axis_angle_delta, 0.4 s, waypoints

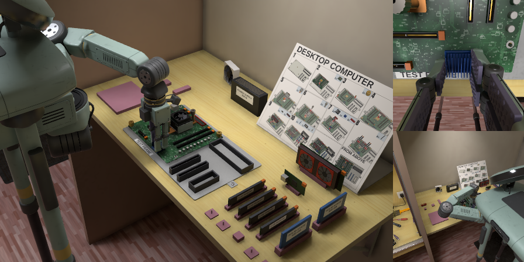R 494 -8 893, 0 0 -100, 0 -100 0, 29. Base. Camera -71 -976 1761, 48 65 -60, 80 -59 0

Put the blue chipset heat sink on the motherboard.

position: 0.0 0.0 -0.9; rotation: 0.15 0.98 0.14 0.1; gripper: 1.9
base: 0.0 0.0 0.0
